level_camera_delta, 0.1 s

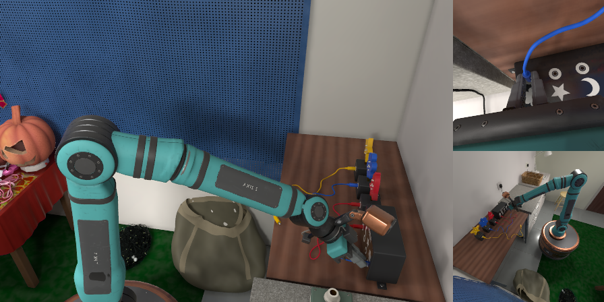R 343 824 664, 69 71 -15, 21 0 98, 11. Base. Camera 873, -2 56 83, 100 3 0

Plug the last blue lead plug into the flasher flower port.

R500500500500500499515 B500500500
